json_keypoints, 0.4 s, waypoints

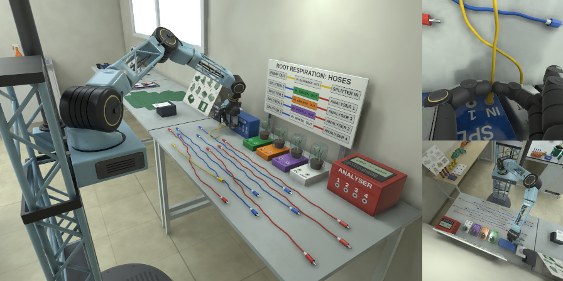R 824 399 46, 2 28 -96, -6 96 28, 0, tips 0 -14 159, 30 103 174, 0 9 160, -30 96 175. Base. Camera -23 -839 659, 46 78 -43, 86 -51 0
{"arm": {"points": [822.3, 365.5, 161.3, 825.0, 389.9, 43.4, 823.8, 409.0, 49.0], "thumb": [0.0, -13.9, 158.7], "index": [30.3, 102.6, 173.6], "middle": [0.0, 8.6, 160.5], "ring": [-30.3, 96.2, 175.4]}, "base": [0.0, 0.0, 0.000]}

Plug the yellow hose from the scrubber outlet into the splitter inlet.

{"arm": {"points": [834.9, 364.8, 162.2, 838.3, 389.2, 44.3, 837.0, 408.3, 49.9], "thumb": [0.0, -1.5, 151.1], "index": [30.3, 108.1, 169.4], "middle": [0.0, -9.8, 147.9], "ring": [-30.3, 96.5, 175.2]}, "base": [0.1, 0.0, 0.000]}
